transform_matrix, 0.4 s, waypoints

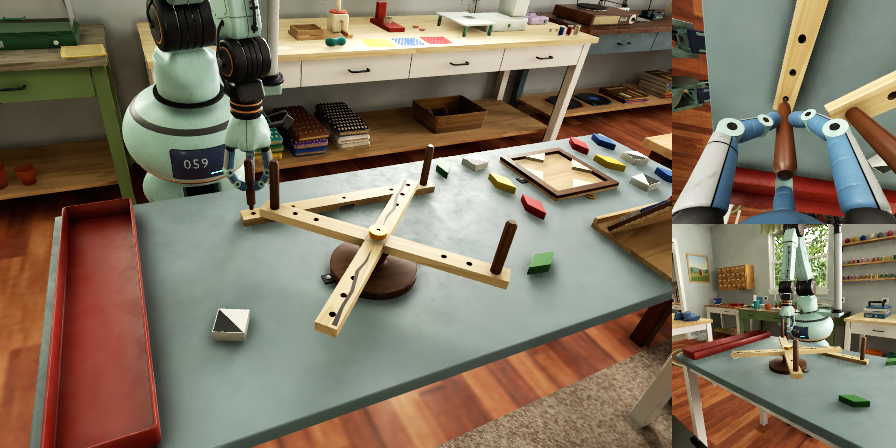R 278 65 875, 0 0 -100, 96 -28 0, 12, tips 0 -13 146, 12 7 146, -13 8 146. Base. Camera 1099 -121 1371, -74 35 -58, 39 92 6
matrix: 0.278 0.961 -0.001 0.278 0.961 -0.278 0.000 0.065 0.000 -0.002 -1.000 0.875; gripper: 0.012; thumb: 0.000 -0.013 0.146; index: 0.012 0.007 0.146; middle: -0.013 0.008 0.146
base: 0.000 0.000 0.000

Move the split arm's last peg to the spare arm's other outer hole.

matrix: 0.278 0.960 0.009 0.278 0.961 -0.278 -0.007 0.067 -0.004 0.010 -1.000 0.872; gripper: 0.017; thumb: 0.000 0.010 0.131; index: -0.018 -0.009 0.122; middle: 0.016 -0.010 0.121
